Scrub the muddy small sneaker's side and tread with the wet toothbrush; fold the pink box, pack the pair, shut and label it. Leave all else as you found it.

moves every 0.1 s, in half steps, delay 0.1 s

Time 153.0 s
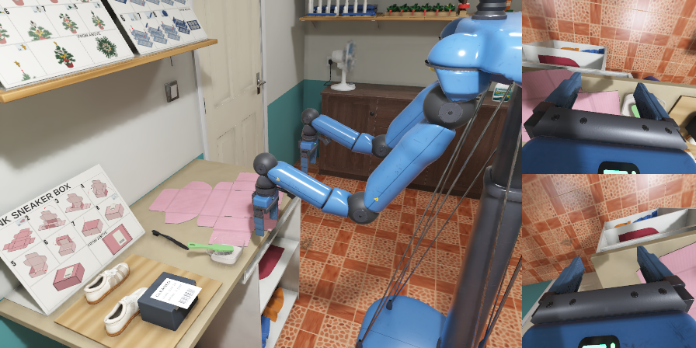C527 R546682616500600500454500411094e614643580 L498682505500600500454500411094e569647477

hold
B501500500
B505501500
R500500500 B510502500
B514503500
B518504500
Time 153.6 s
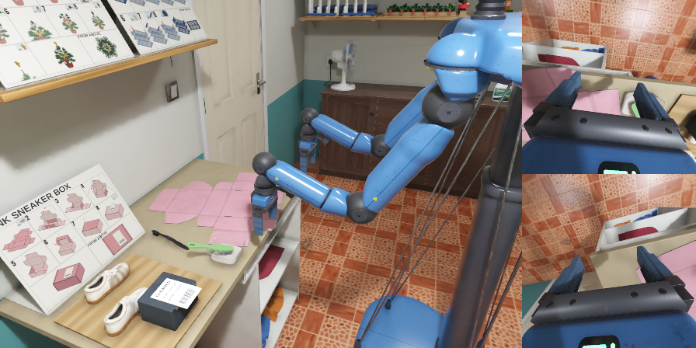C527 R545681616500600500454500411094e612643580 L496681505500600500454500411094e566647477

B522505500
B525505500
B528506500
B530506500
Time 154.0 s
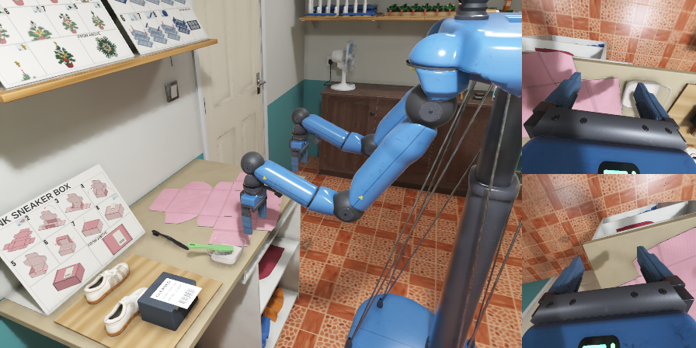C527 R535682619500600500454500411094e603644583 L486682508500600500454500411094e557647480

B532507500
B533507500
B534507500
B533507500
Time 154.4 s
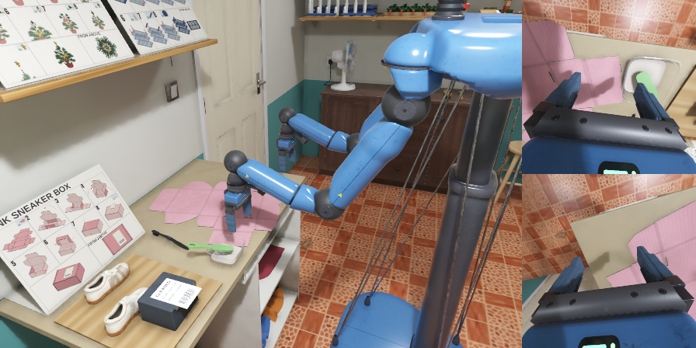C527 R521682623500600500454500411094e589644587 L472682512500600500454500411094e543647484

B532507500
L502498499 B530506500
B528505501
B525505501
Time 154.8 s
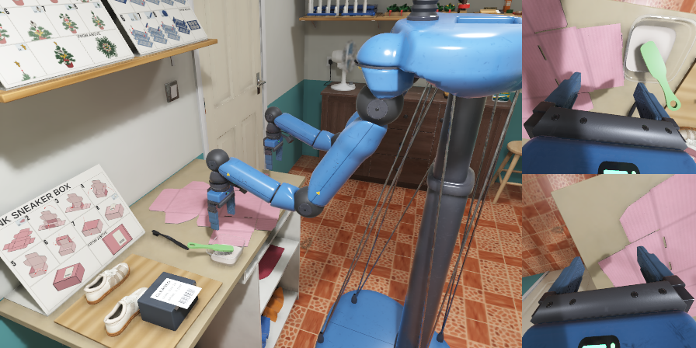C527 R507682627500600500454500411094e575643590 L458682516500600500454500411094e529647488

B521505500
B518504499
B514503500
B509502500
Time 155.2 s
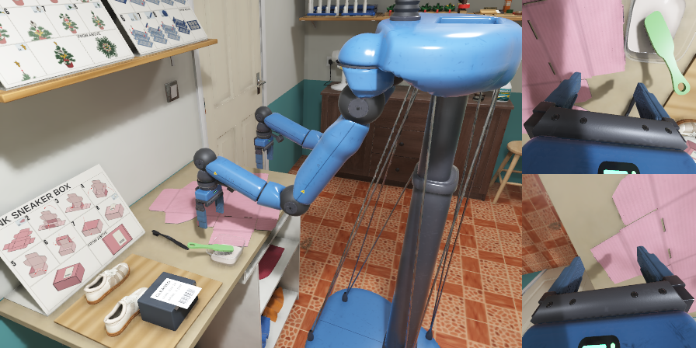C527 R497682629500600500454500411094e565643593 L448682518500600500454500411094e519647490

B504501500
hold
hold
hold
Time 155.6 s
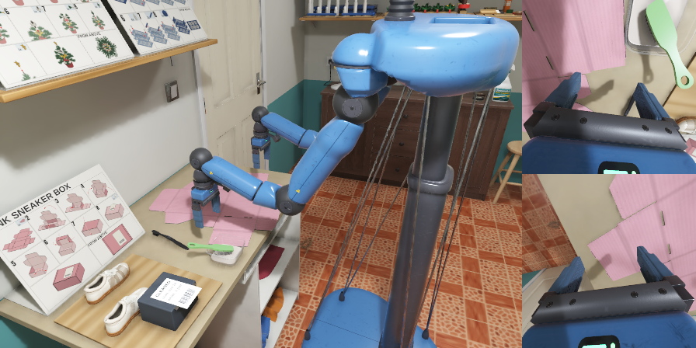C527 R494682630500600500454500411094e563643594 L446682519500600500454500411094e517647491

hold
hold
L491500499501480502496
L482500499504458505491
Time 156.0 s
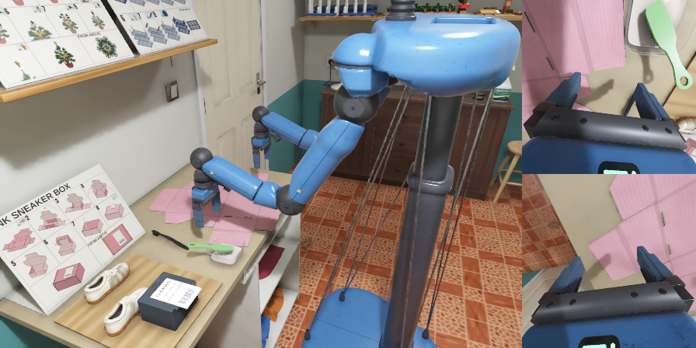C527 R494682630500600500454500411094e563644594 L446682519500600500454500411094e517647491

L473500498507440506500
L467500499509428507485
L464500498509424507500
L464502498510424504493
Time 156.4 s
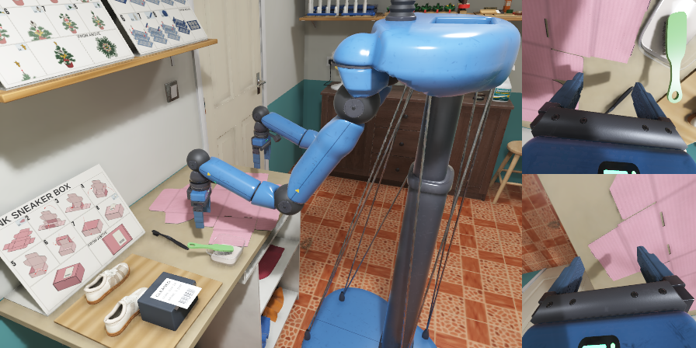C527 R495682630500600500454500411094e563643594 L441682519495600504496504400079e515646490

L465502499512424503500
L467500499514424503495
L466500497514424503500
L464500498514424503494
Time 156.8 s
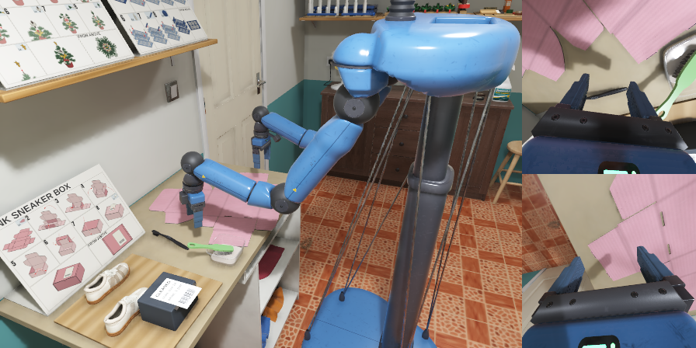C527 R494682630500600500454500411094e563644594 L433682518489599508552513416067e512645490

L466500497515424500500
L466500497517424499494
L464500498519424499500
L467500499519426499494
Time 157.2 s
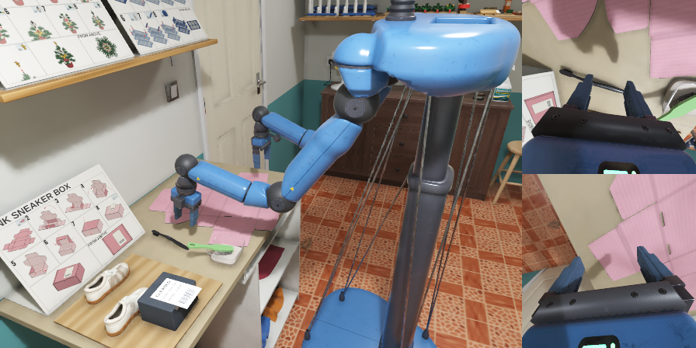C527 R494682630500600500454500411094e563644594 L425683518483598512590520461055e509643489

L467500499521426498500
L466500497521424498494
L466500497522426495500
L466500497524426494494
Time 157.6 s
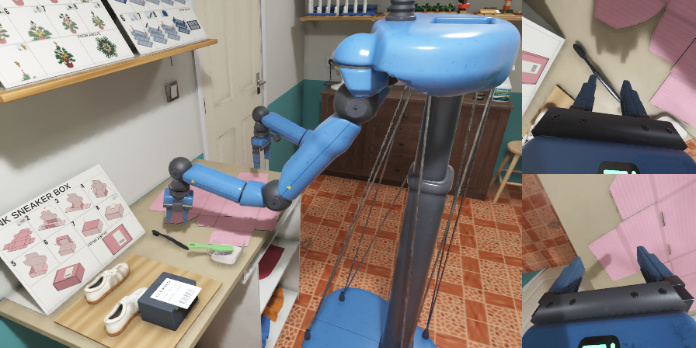C527 R494682630500600500454500411094e563644594 L417683517477596515596519520043e506641488

L464500498524426494500
L467500499523430493497
L475500497519442494500
L482498499514458496500
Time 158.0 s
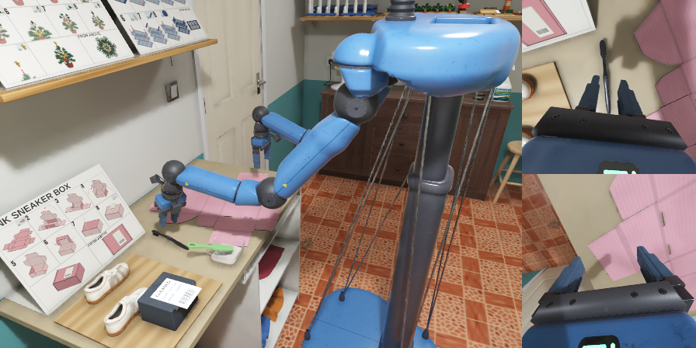C527 R494682630500600500454500411094e563644594 L409683517473595519570506571034e502638488

L491500499507478497500
hold
hold
hold
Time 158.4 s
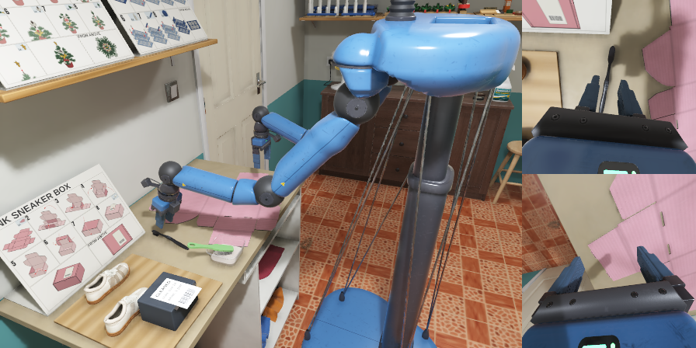C527 R494682630500600500454500411094e563644594 L407683517472594519555499584034e501637488

hold
L498544501
L494586502
L496582502
L498554501
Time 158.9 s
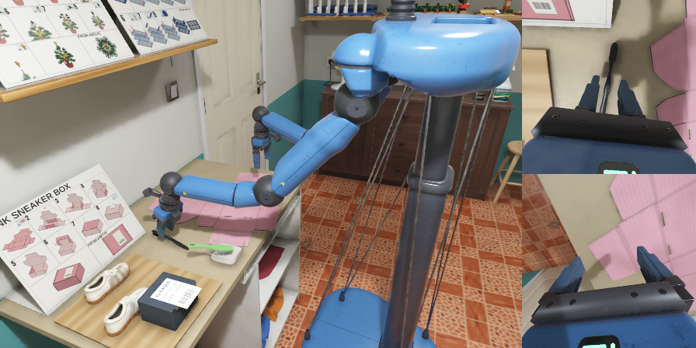C527 R495682630500600500454500411094e563644594 L406695517472594519555499583034e500637488

L502528499
hold
hold
L500498500500500500466
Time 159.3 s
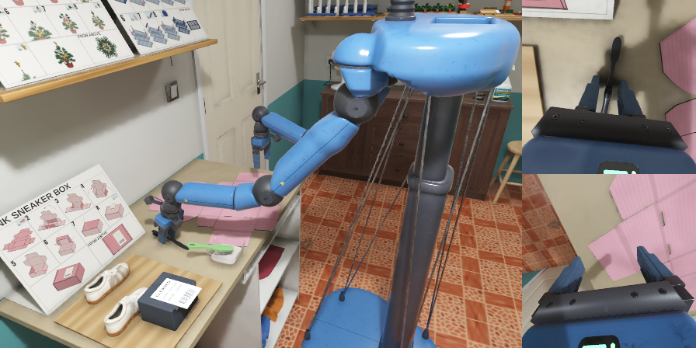C527 R494682630500600500454500411094e563643594 L406700517472594519555500583034e500637488

hold
hold
hold
hold
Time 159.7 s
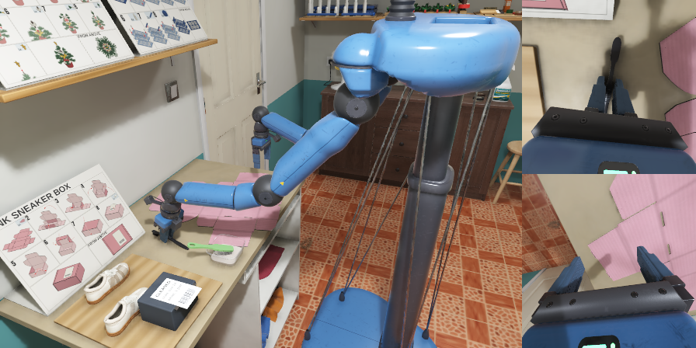C527 R494682630500600500454500411094e563644594 L406701517472594519555499583011e500637488

hold
hold
hold
R488476481505502511500 L498482496485510511500
R475450461507506523500 L496464495470520521500
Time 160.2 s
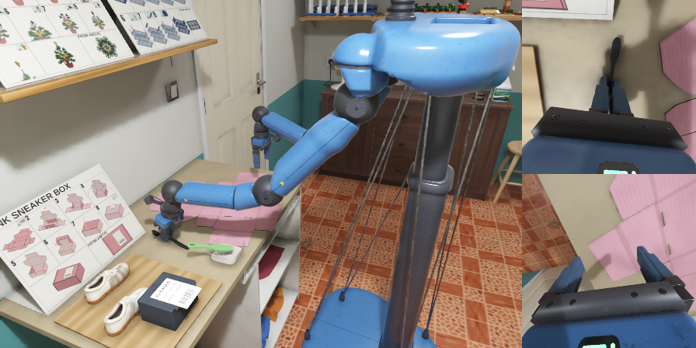C527 R494681629499600500454500411094e563643594 L406700517471594518556501583010e500637488

R467428442507508532500 L498446494455528528500
R461414432505508537500 L501434493444532528500
R458408426502508536500 L506430498437530526500
R457408425499508533500 L510430502434528523500
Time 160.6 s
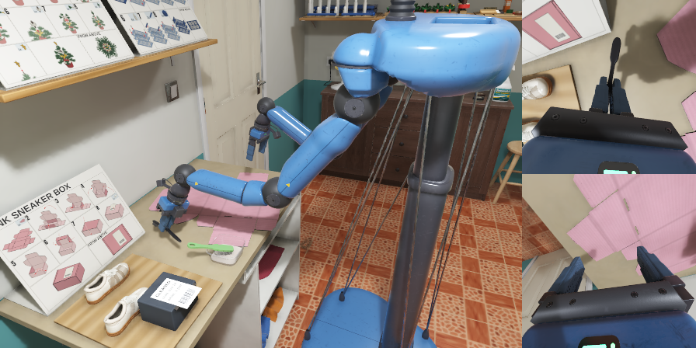C527 R486664616474596506450492414094e566647588 L406687516453588493568541561010e507641492

R456408425494508533500 L516430508431526521500
R456406425492506532500 L522428510430524519500
R459408422489504531500 L527426513428520515500
R460410419486504528491 L528424514427516511500
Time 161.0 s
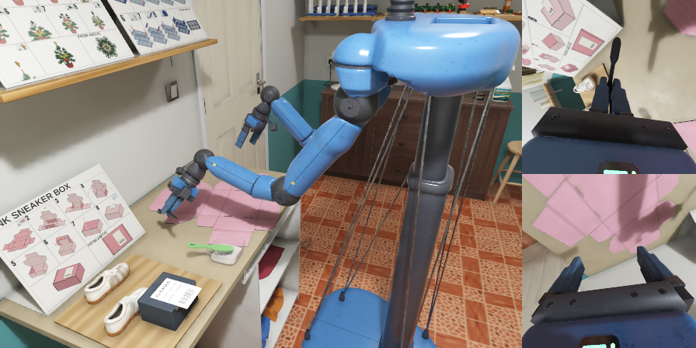C527 R476643599452587505449476417094e563646582 L410672518437567462567572516010e514644499

R457414414483504522500 L529424516424512510500
R455422408482502519477 L529426518424508510500
R453430405480500515500 L530426520424504510500
R454438400478498509480 L530424520423500508500
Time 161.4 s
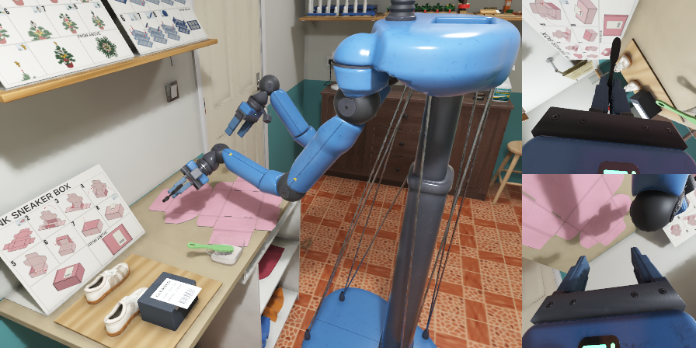C527 R466625579438578495452457423071e555642577 L416655521428533439561572468010e519644506

R455442398478498505500 L533422521423494508500
R454446396478498500481 L533422523424492510500
R456448395477498497500 L534424525427488511500
R457448399479500496489 L534426525429484512500
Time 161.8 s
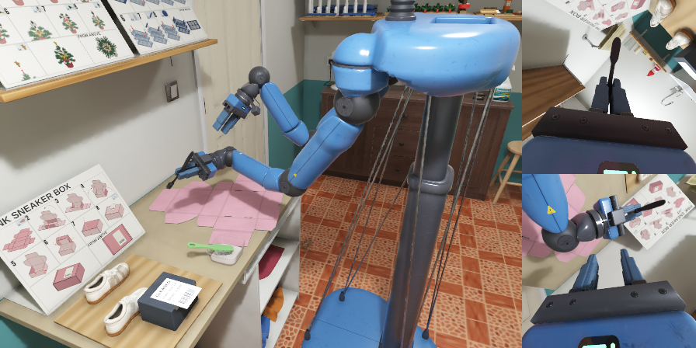C527 R456612556436575482454444431038e544633570 L424638526430488429559547434010e521642511

R466458419482500494500 L528438521442486511500
R476472443487500495500 L521456515459488511500
R488486471 L512478508479494507500
hold
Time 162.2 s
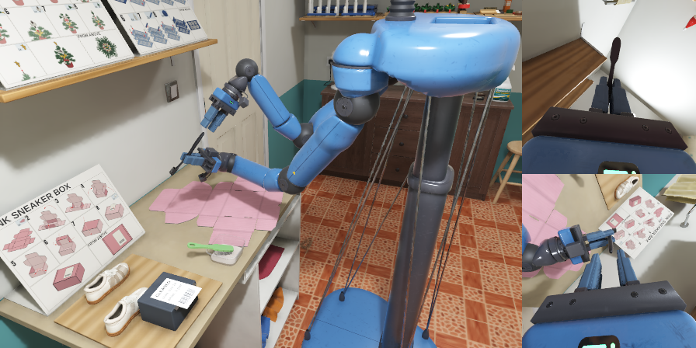C527 R449605540439575473451439438030e535623562 L429626530440456433563525426010e520641513

R501498502
hold
hold
hold
R481526491499502498500
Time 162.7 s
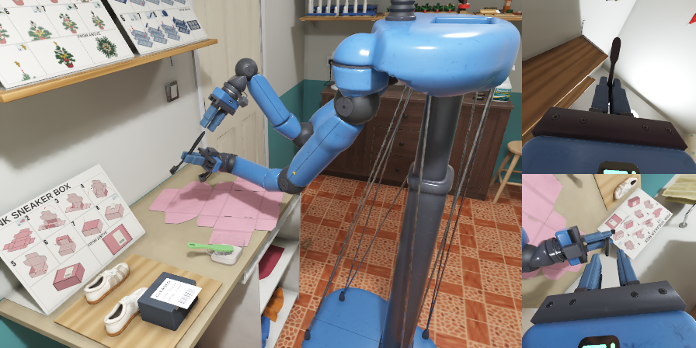C527 R449604540439575473451438438030e535622562 L429626531440456434563525426010e520641513

R460554482496504495500
R451564477496506495500
R454560478497506497500
R464548482497504499500
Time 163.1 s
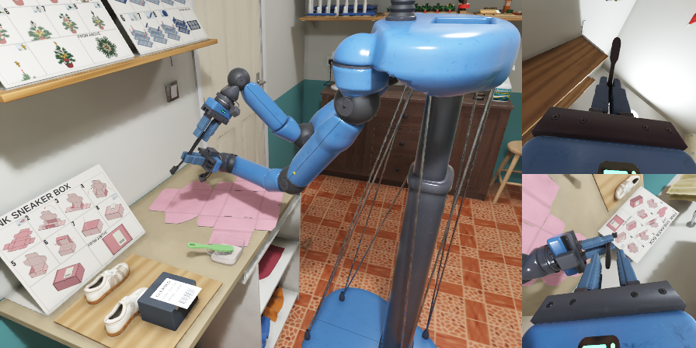C527 R442614537440576473448438441030e535623561 L429626530439456434563525426010e520641513

R475534487 L502498499
R486516493
hold
hold
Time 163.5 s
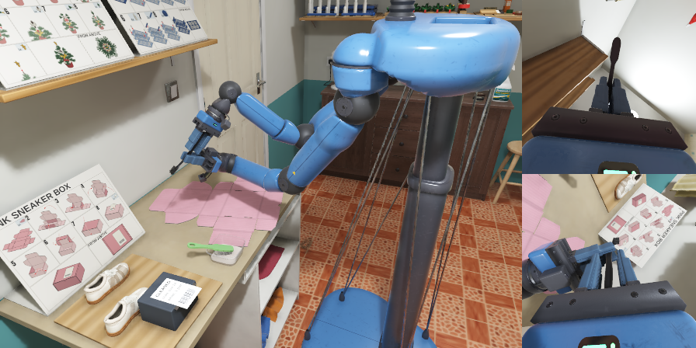C527 R435622534441576474446438442030e535623560 L429626530439456434563525426010e520641512

R503500501500500500470
hold
R500500500
hold
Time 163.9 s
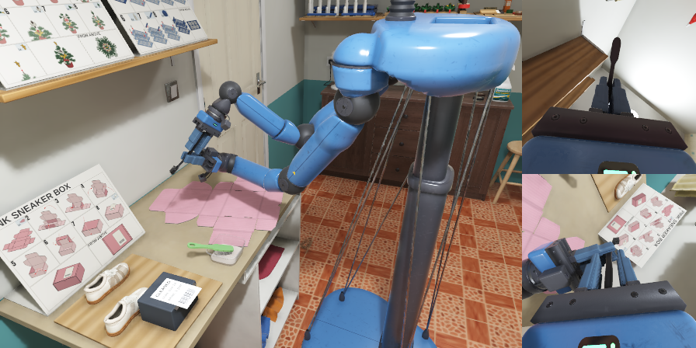C527 R436622534441576474447438442030e535623560 L429626530439456434563525426010e520641512

hold
hold
hold
L500498500498498501500
hold
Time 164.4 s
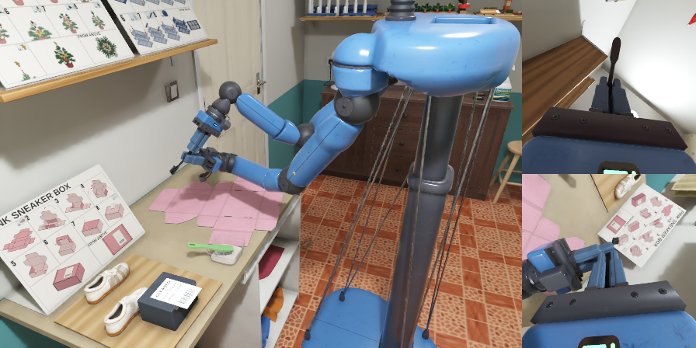C527 R435622534440576473447438443009e535623560 L429626530439456434563525426010e520641512

hold
L500500500500500500522
hold
hold
hold
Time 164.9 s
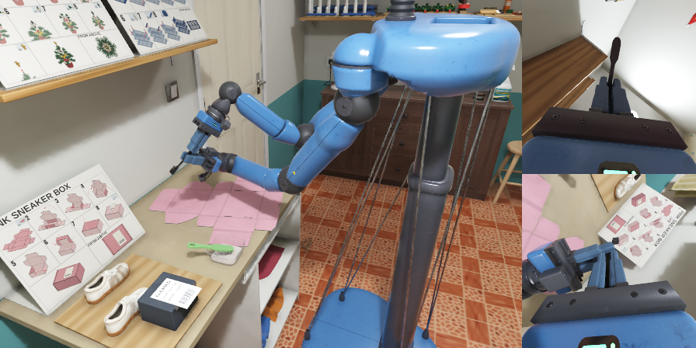C527 R435622534440576473447438442009e535623560 L429626530440456434563525426010e520641513

hold
R500498500 L502498499
L503500503
L519512518
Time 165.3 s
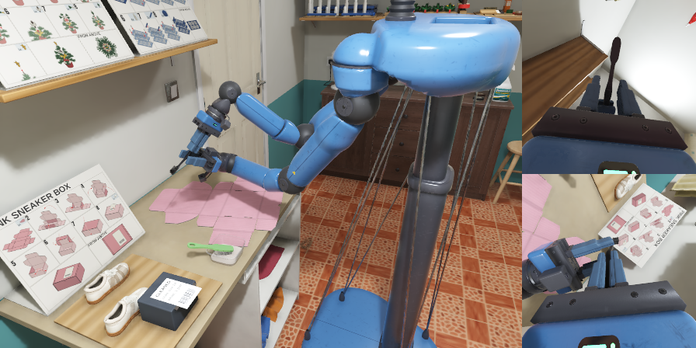C527 R435622534441576474446438442009e535623560 L429626530440456434563525426032e520641513

L534524535
L541528546
L538526543
L523516525
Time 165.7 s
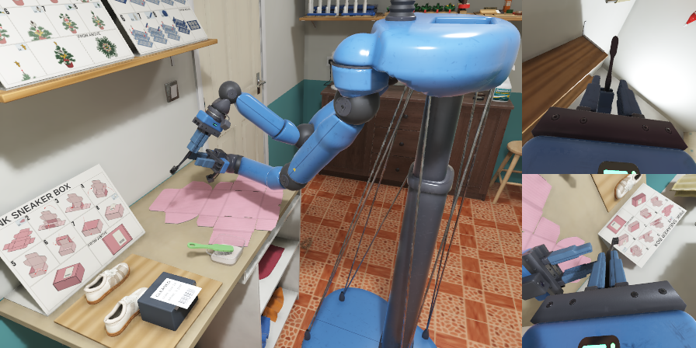C527 R435622534441576474446438442009e535623560 L436631538440456434563525426032e522640516

hold
hold
hold
hold
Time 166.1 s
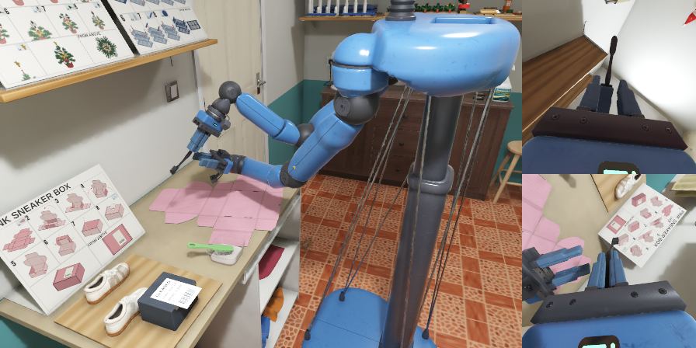C527 R435622534441576474447438442009e535623560 L438632540440456434563525426032e522639519

hold
B500502499
B501510498
B503521495
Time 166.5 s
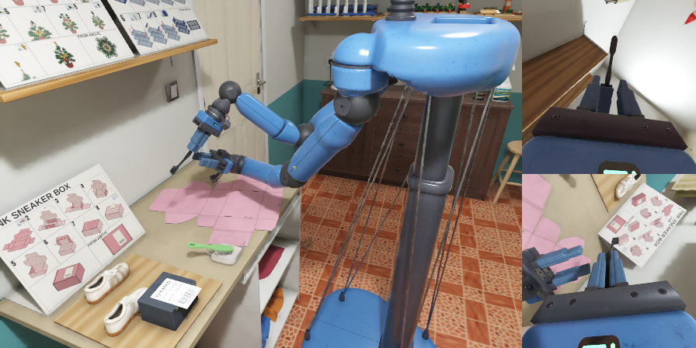C527 R435622534440576474446438443009e535623559 L438632540440455434563525426032e522639518

L497502493500500500500 B504532493
B505541491
B507549489
B508555487
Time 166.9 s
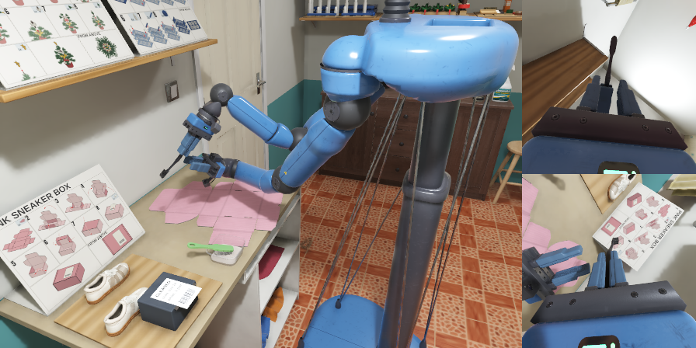C527 R427622525440576475445438444009e529623550 L430632531438455435561525425032e515639509

B508559486
B508561485
B508561485
B508559486
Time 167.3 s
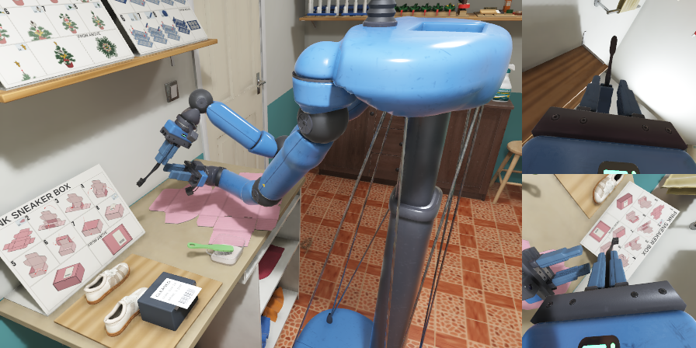C527 R412622511439576478443438446009e515623532 L415632517435455438557525422032e499639491

B508556487
B507551488
B506543490
B505534492
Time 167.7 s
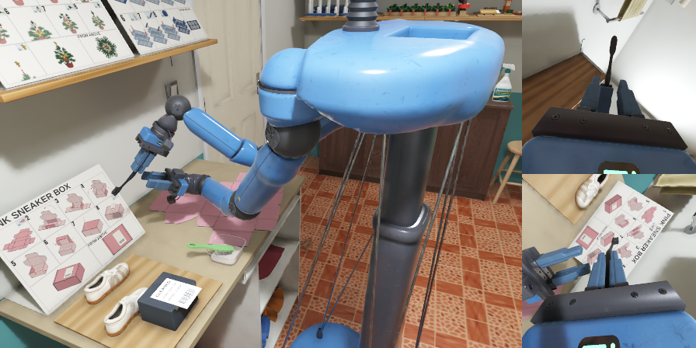C527 R397622498438576480440438449009e501623514 L401633503433456441554525420032e484639475

B503525494
B502514496
hold
hold
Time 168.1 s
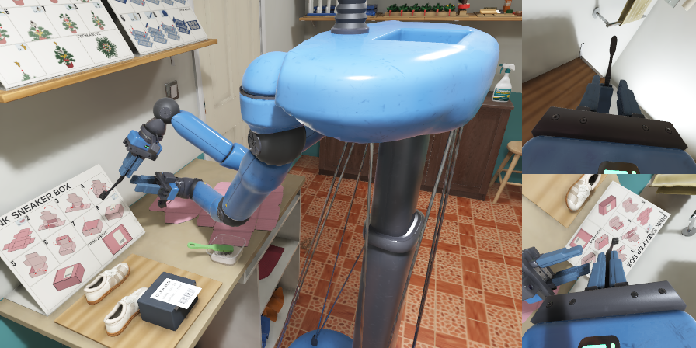C527 R391622493438576482440438449009e494623507 L395633499432456442553525419032e476639467

hold
hold
hold
hold
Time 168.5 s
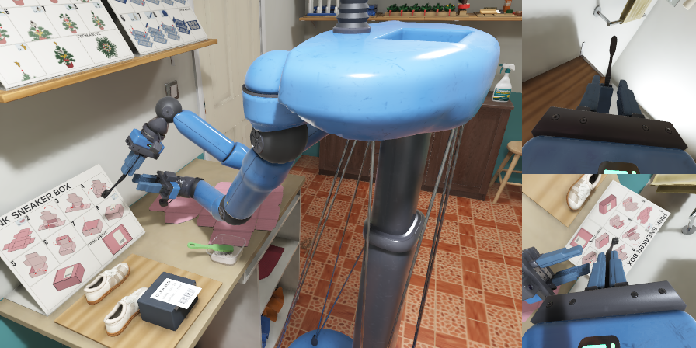C527 R392622494438576481440438450009e494623507 L396632500432455442553525419032e476639468

hold
hold
hold
R505500502506494504500 L492514486496498484500
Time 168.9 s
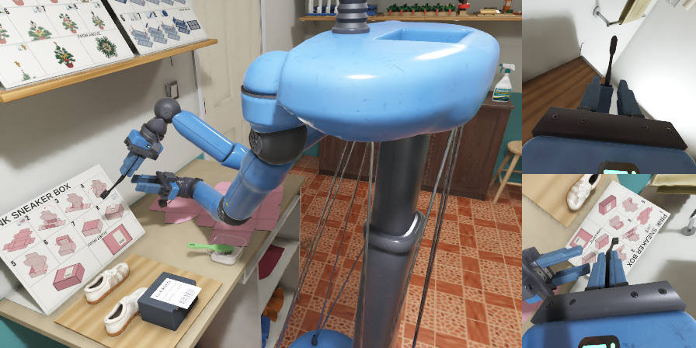C527 R392622494438576481440438450009e494623507 L396632500432455442553525419032e476639468

R508500503514488507500 L481530469493498468504
R512500502520482511500 L472544453489498453500
R516500502525478513500 L466552445486502441507
R518500507528478514500 L465558443482508436500
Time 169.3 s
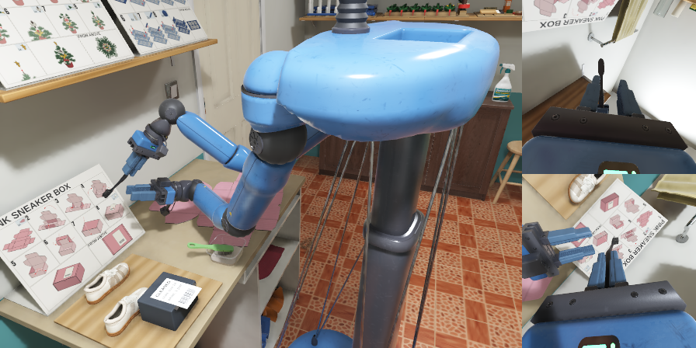C527 R394622495435574483450441436009e496625507 L391640492422472443558503419037e479644461

R520500511528478514500 L468558444480512437503
R522502510528476514500 L468556444478514438500
R524504511528476514500 L466554445478518438503
R528504510529476512500 L469550446479524439500
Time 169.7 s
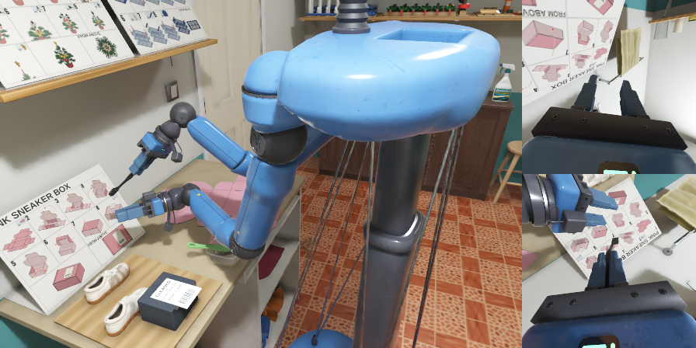C527 R399622497429569486469453417009e502631507 L383653479412505453542464417045e485652446

R532508508529476512500 L470546445478526442503
R538512508530474509500 L473542446481528445500
R542516508530472509500 L476536449484528446503
R547522504529470507500 L479532455485530448500
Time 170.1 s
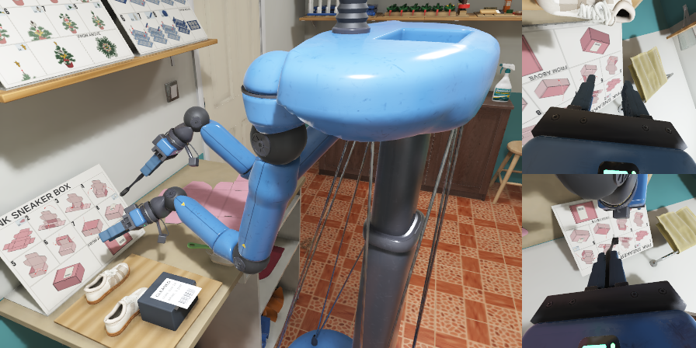C527 R407624499426566488491472405009e509637507 L376663467413539468504441419051e487655436

R553528502530468505500 L481530460486532447503
R560532499529466503500 L486526467489534448500
R567536494529466503500 L488524472491536447503
R572540491531464502500 L492520482493542447500
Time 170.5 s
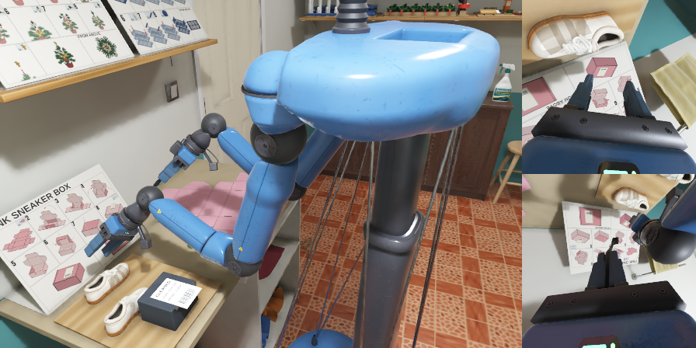C527 R419631499427566484516494401009e519645509 L372669459429568483460441430057e483654433

R578544489530462500500 L496516486495546448503
R580546488529462497500 L501514491496552450500
R583548487530460494500 L503510492497556451503
R584546484530458494500 L503508492498560455500
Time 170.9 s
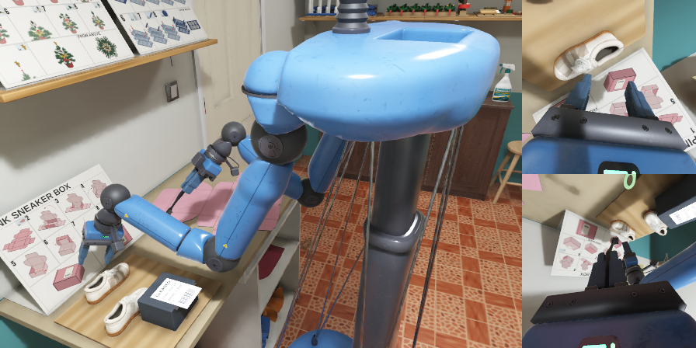C527 R437641496433571480544517412009e534652509 L371673456458591501418463456063e469649432

R584546484528460495500 L500506489501564461500
R583546485527460493500 L496508486505564465500
R583546487528460490500 L496512484509564470505
R582544489528460490500 L493516483514564477500
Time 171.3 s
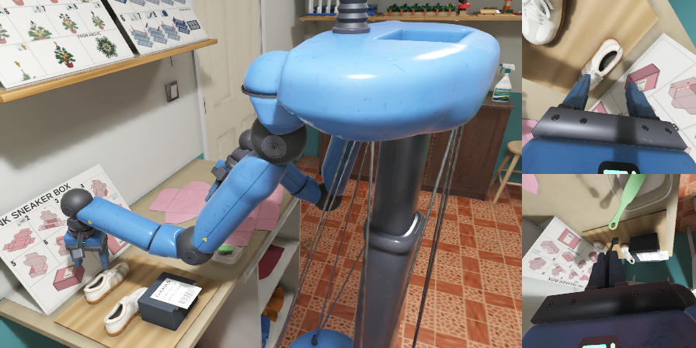C527 R455651493443579477570531435009e548656509 L371675453491598516400491501068e454641430

R578540493527460491500 L493518483516560482500
R563530495520468491500 L494516485515548489500
R546522496512478493500 L495512489513534495500
R523512499507488497500 L498506494507518497500
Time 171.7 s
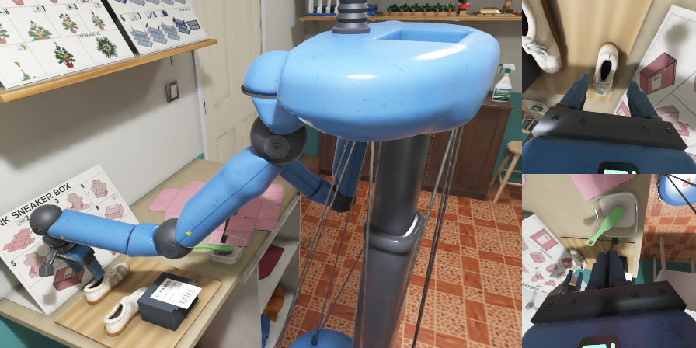C527 R471659491454586478585536462009e560658509 L370679450512596527409500541068e443633427

L499500498502504499503
hold
hold
hold
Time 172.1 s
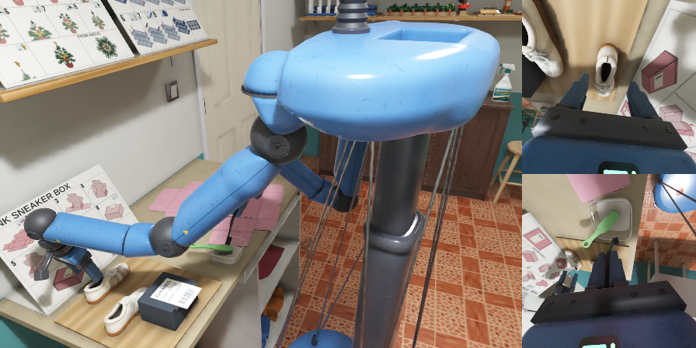C527 R473660491456587478587536466009e562658509 L370679449514595528411500545071e441631426

hold
hold
R510540502500498500500 L506526498
R515578505500496500500 L509552496500498500500
R512576503 L511562495
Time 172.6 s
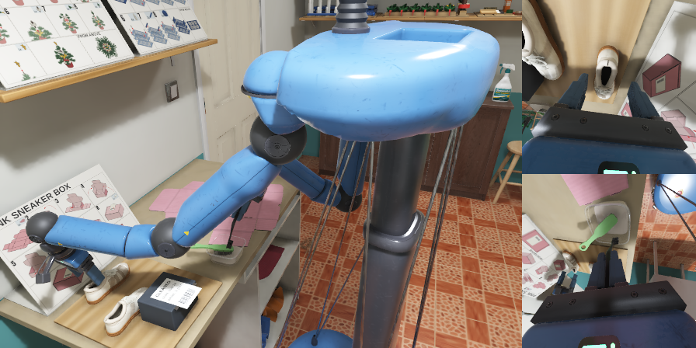C527 R474666492456587478587536467009e565658509 L370684449514595528410500544071e441631426

R505556502 L508558494500498500500
R503532501500500500500 L505554496
L499546498
L500526500
